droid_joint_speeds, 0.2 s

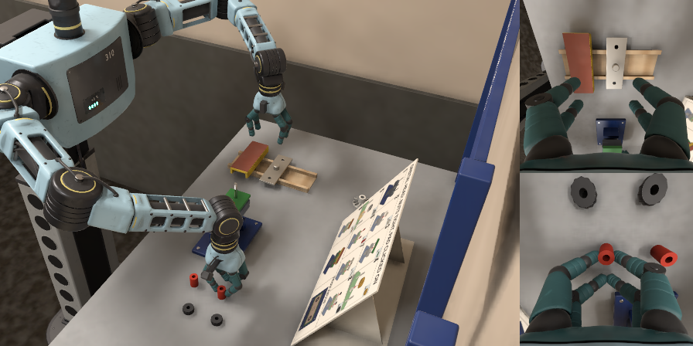R joints 79 29 -105 75 -94 68 48, 527 -154 23, 0 0 -100, -100 0 0, 13, tips 19 -15 131, 19 15 131, -19 7 128, -19 -6 128. L joints 100 67 -110 113 -91 79 45, 433 287 151, 0 0 -100, 100 -1 0, 70, tips 19 43 131, 19 -43 131, -19 -43 131, -19 43 131. Torso joints 777. Base. Camera 942 -877 1035, -32 71 -63, 90 43 1

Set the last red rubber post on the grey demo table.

[0.00, 0.00, 0.00, 0.00, 0.00, 0.00, 0.00, 1.00, 0.000, -0.030, 0.009, 0.000, 0.047, 0.022, 0.000, 0.012, 0.007, 0.000, -0.012, 0.008, 0.00, 0.00, 0.00, 0.00, 0.00, 0.00, 0.00, 0.37, 0.000, 0.000, 0.000, 0.000, 0.000, 0.000, 0.000, 0.000, 0.000, 0.000, 0.000, 0.000, 0.000, 0.000, 0.000, 0.00]
